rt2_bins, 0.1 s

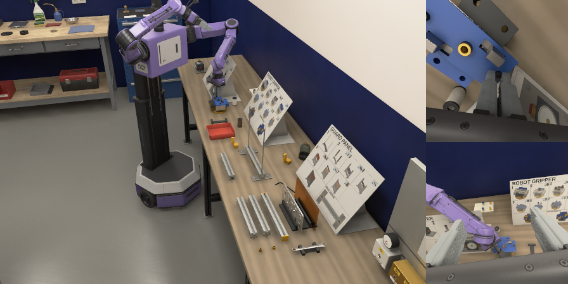R 389 49 560, 47 67 -57, 82 -57 0, 94. L 372 171 82, 0 0 -100, -99 15 0, 8. Base. Camera 1741 -1558 1138, -53 65 -54, 78 63 -2

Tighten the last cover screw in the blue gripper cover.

0 128 128 128 128 128 128 0 129 126 128 128 128 82 254 128 128 128
